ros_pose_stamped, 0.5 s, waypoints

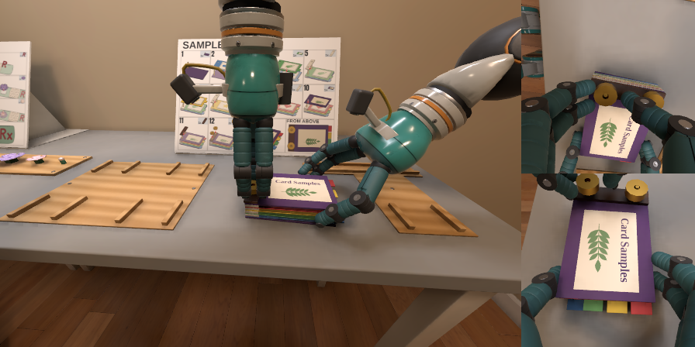R 418 -104 26, 11 67 -73, 99 -9 7, 87, tips 0 -53 146, 12 52 146, -12 50 147. L 410 -6 56, 0 1 -100, 100 -2 0, 26, tips 0 22 145, 12 -21 147, -12 -21 147. Base. Head -3 30. Camera 198 -5 188, 87 -4 -50, -5 -100 0
right_pose: {position: {x: 0.4178, y: -0.1044, z: 0.0258}, orientation: {x: -0.677, y: -0.639, z: -0.289, w: 0.222}}
right_gripper: {position: 0.0868}
right_thumb: {thumb_x: 0.0000, thumb_y: -0.0530, thumb_z: 0.1457}
right_index: {index_x: 0.0115, index_y: 0.0518, index_z: 0.1462}
right_middle: {middle_x: -0.0115, middle_y: 0.0501, middle_z: 0.1468}
left_pose: {position: {x: 0.4100, y: -0.0062, z: 0.0564}, orientation: {x: -0.714, y: -0.700, z: -0.004, w: 0.001}}
left_gripper: {position: 0.0262}
left_thumb: {thumb_x: 0.0000, thumb_y: 0.0222, thumb_z: 0.1454}
left_index: {index_x: 0.0115, index_y: -0.0210, index_z: 0.1466}
left_middle: {middle_x: -0.0115, middle_y: -0.0212, middle_z: 0.1466}
base: {forward: 0.0000, left: 0.0000, turn_left: 0.000}
head: {pan: -0.052, tilt: 0.522}

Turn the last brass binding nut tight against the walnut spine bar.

right_pose: {position: {x: 0.4178, y: -0.1043, z: 0.0255}, orientation: {x: -0.675, y: -0.641, z: -0.291, w: 0.221}}
right_gripper: {position: 0.0720}
right_thumb: {thumb_x: 0.0000, thumb_y: -0.0479, thumb_z: 0.1460}
right_index: {index_x: 0.0115, index_y: 0.0472, index_z: 0.1464}
right_middle: {middle_x: -0.0115, middle_y: 0.0456, middle_z: 0.1469}
left_pose: {position: {x: 0.4088, y: -0.0042, z: 0.0558}, orientation: {x: -0.239, y: -0.971, z: -0.001, w: 0.001}}
left_gripper: {position: 0.0264}
left_thumb: {thumb_x: 0.0000, thumb_y: 0.0220, thumb_z: 0.1453}
left_index: {index_x: 0.0115, index_y: -0.0208, index_z: 0.1465}
left_middle: {middle_x: -0.0115, middle_y: -0.0211, middle_z: 0.1464}
base: {forward: -0.0001, left: 0.0007, turn_left: 0.001}
